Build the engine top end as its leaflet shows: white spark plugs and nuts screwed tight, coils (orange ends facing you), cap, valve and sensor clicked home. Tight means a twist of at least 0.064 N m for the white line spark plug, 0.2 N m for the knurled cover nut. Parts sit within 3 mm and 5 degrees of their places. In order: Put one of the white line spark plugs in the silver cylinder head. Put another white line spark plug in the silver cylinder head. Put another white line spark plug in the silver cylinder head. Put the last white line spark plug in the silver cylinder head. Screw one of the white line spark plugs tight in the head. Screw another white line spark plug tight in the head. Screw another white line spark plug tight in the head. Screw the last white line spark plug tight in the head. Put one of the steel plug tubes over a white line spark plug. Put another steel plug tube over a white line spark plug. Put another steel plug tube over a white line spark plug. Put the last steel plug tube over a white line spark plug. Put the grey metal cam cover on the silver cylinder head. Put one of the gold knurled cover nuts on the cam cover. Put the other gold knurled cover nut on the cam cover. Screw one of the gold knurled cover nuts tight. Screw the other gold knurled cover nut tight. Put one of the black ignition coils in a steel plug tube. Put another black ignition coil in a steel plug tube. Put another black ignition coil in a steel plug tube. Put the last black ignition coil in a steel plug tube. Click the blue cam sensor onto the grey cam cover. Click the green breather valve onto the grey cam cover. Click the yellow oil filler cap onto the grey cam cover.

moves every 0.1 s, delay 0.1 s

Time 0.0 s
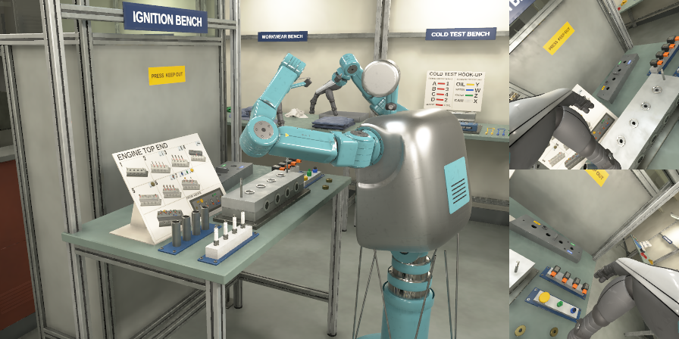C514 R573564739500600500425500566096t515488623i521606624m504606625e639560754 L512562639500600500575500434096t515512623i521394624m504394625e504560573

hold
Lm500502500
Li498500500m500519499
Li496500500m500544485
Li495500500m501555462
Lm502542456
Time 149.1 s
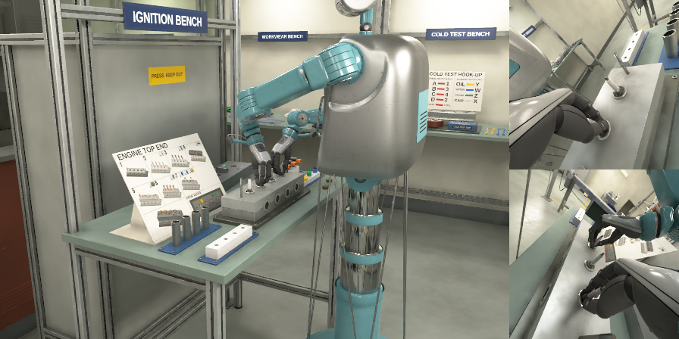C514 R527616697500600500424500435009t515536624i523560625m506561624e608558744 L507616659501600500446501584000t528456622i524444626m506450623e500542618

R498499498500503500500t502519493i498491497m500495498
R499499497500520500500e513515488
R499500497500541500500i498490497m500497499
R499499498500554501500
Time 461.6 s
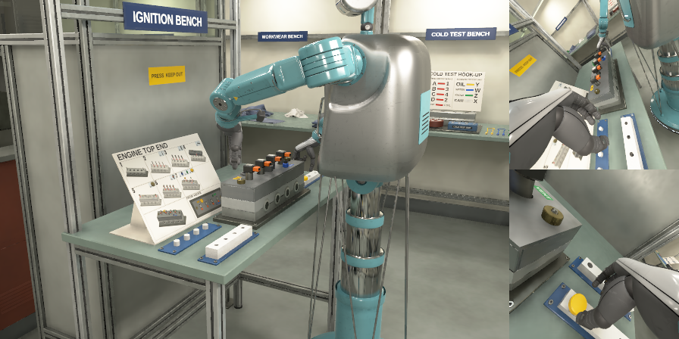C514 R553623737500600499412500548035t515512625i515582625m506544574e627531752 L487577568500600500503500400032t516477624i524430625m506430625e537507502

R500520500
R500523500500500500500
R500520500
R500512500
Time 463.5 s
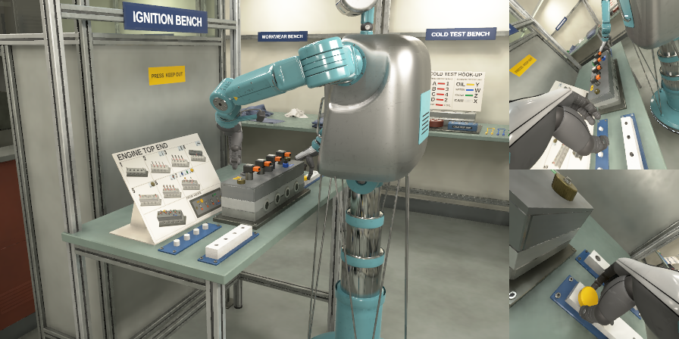C514 R553633737500600500412500548020t515523624i515573625m507544572e624537751 L487577568500600500503500400032t516477624i524430625m506430625e537507502

R500496500m500500497
R500489500m500500497
R499481499m500500497
R497476497
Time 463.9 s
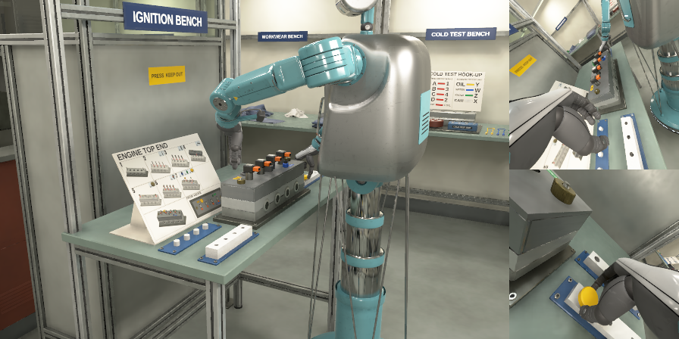C514 R553631737500600500412500548020t515523624i515572625m507544569e625536751 L487577568500600500503500400032t516477624i524430625m506430625e537507502

R494473492500500499500m500500497
R487467484499500498500
R482461476498500497500m500500497e486491504
R479457472498500497500e480492504
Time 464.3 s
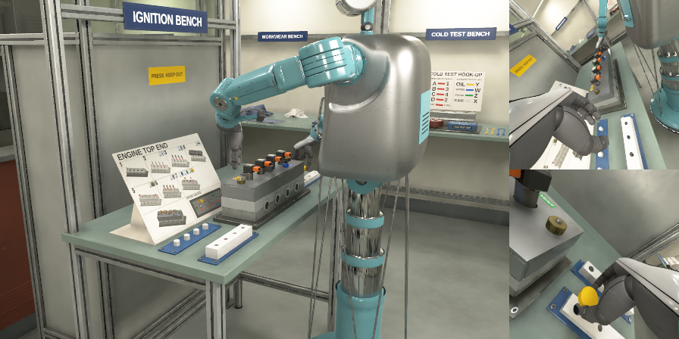C514 R550618733501600499412501548020t515523624i515572625m507544565e626531752 L487577568500600500503500400032t516477624i524430625m506430625e537507502

R478457471499500497500e476494504
R477457471499500497500m500501499
R477457471498500497500
R476460468498499496500
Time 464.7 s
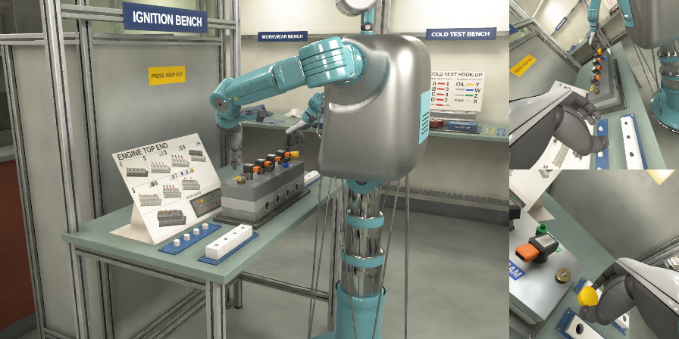C514 R541600721505600497413506548020t515523624i515572625m507544563e616529754 L487577568500600500503500400032t516477624i524430625m506430625e537507502

R473465465498500496500
R470473461498500497500e444498489
R468482458498500497500e441499483
R466491456499500497500
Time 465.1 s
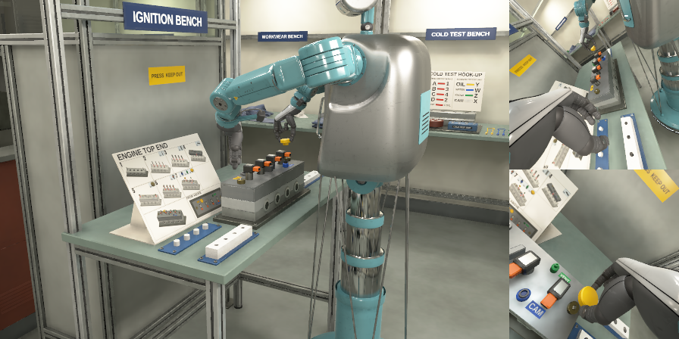C514 R530585706510599494413512548020t515523624i515572625m507545563e596528752 L487576568500600500503500400032t516477624i524430625m506430625e537507502

R466497455499500497500
R466500455498500497500
R466502455498500497500e453504464
R466503455498500498500e457502461
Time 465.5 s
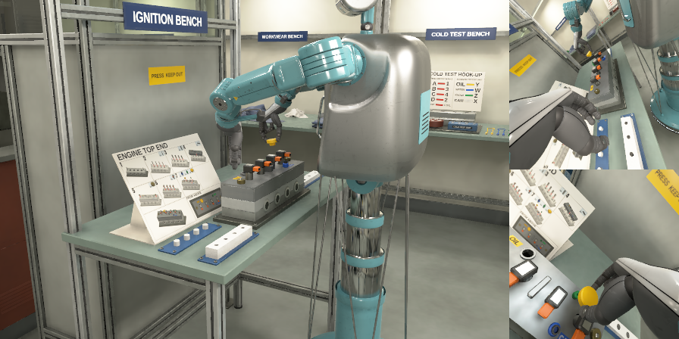C514 R515583687515599492414517547020t515523624i515572625m507545563e572530740 L487577568500600500503500400032t516477624i524430625m506430625e537507502

R465503455499500498500
R466503455498500498500
R468505457498499498500
R476510468
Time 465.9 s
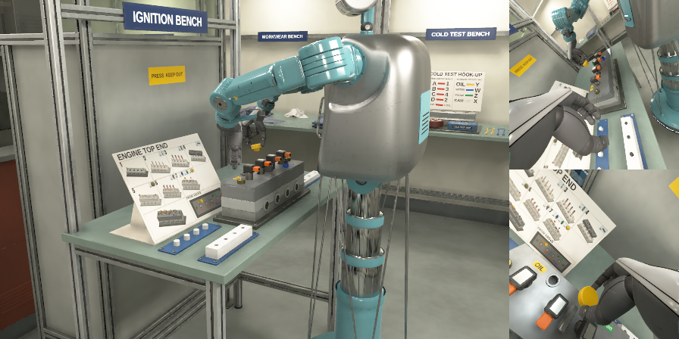C514 R501584668520597490415522547020t515523624i515572625m507545563e555531721 L487577568500600500503500400032t516477624i524430625m506430625e537507502

R485516480499500500500
R493520492
R497520498
R500513500e501503499
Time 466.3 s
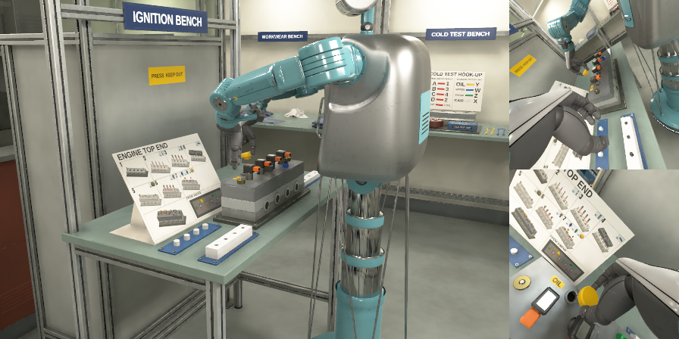C514 R493590658522597489415524546020t515523624i515572625m507545563e549534710 L487577568500600500503500400032t516477624i524430625m506430625e537507502

hold
hold
hold
R498507496
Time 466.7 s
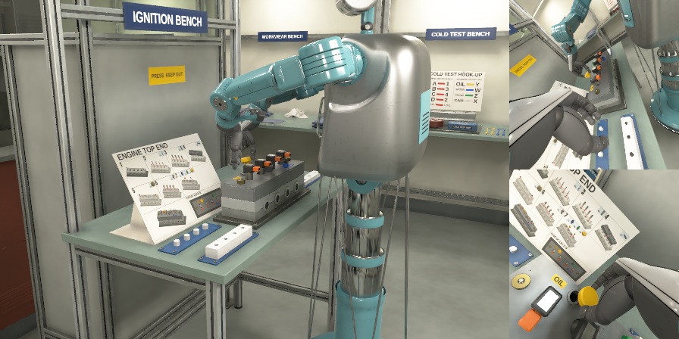C514 R493593657521597489415524546020t515523624i515572625m507545563e549535710 L487577568500600500503500400032t516477624i524430625m506430625e537507502

R496514493499500501500
R497516493
R499514497
R499509499
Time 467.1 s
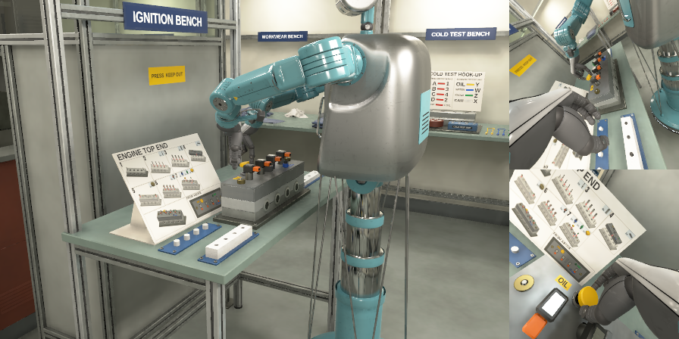C514 R492598655521597488415524546020t515523624i515572625m507545563e549538707 L487577568500600500503500400032t516477624i524430625m506430625e537507502

R500506500
R498503501t500518495
R495501502500501501500
R497501501502500504500
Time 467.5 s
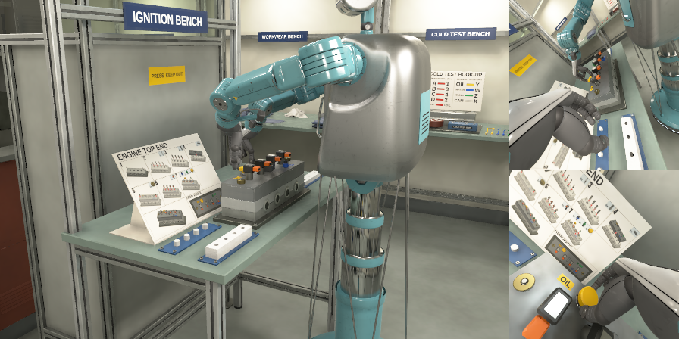C514 R492601655520597488414524546020t515523624i515572625m507545563e550539707 L487577568500600500503500400032t516477624i524430625m506430625e537507502

R501502500504500507500
R503502499504500508500
R504502498504500509500
R504501498505500509500
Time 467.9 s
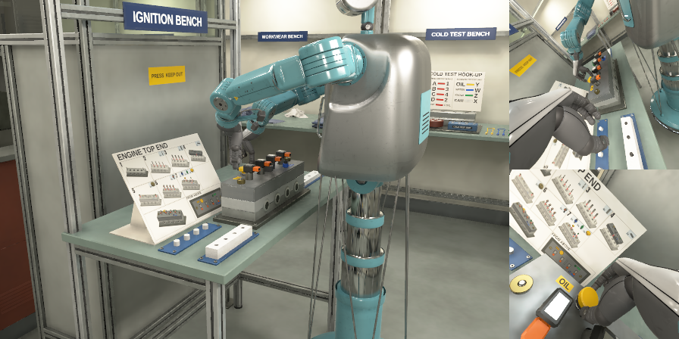C514 R491601655512599492413515547021t514522624i515571625m507545563e550540707 L487577568500600500503500400032t516477624i524430625m506430625e537507502

R504501498505500508500
R503500498503500505500
hold
R500500500
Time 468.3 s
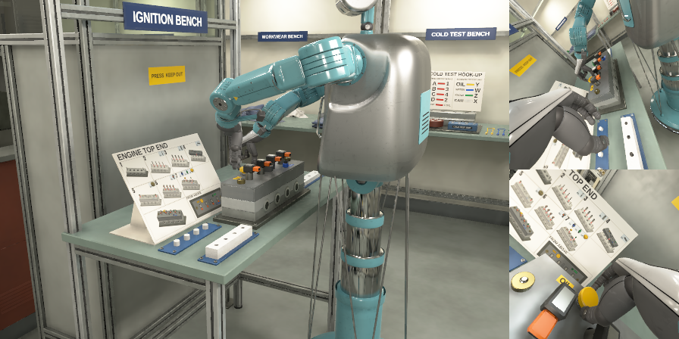C514 R493602655501600498412502548021t513522624i515571625m507545563e551541707 L487577568500600500503500400032t516477624i524430625m506430625e537507502

Rt502520496
hold
hold
hold
